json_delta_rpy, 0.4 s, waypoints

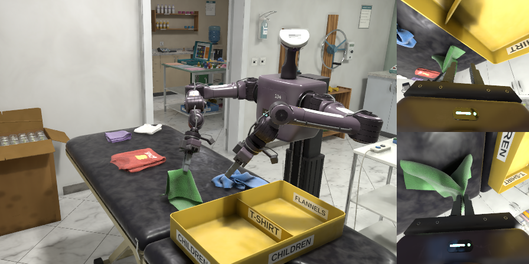R 595 6 977, 44 34 -83, 6 91 40, 6. L 532 234 1041, 35 -44 -83, 79 62 0, 33. Base. Camera 1244 1192 1576, -49 -82 -31, -86 51 2

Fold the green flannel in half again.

{"right": {"position": {"x": -4.5, "y": 23.4, "z": 18.4}, "rotation": {"roll": 12.8, "pitch": -1.0, "yaw": 0.1}, "grip": 0.01}, "left": {"position": {"x": 0.8, "y": 1.0, "z": -0.8}}, "base": {"forward": 0.1, "left": -0.2, "turn_left": 0.0}}
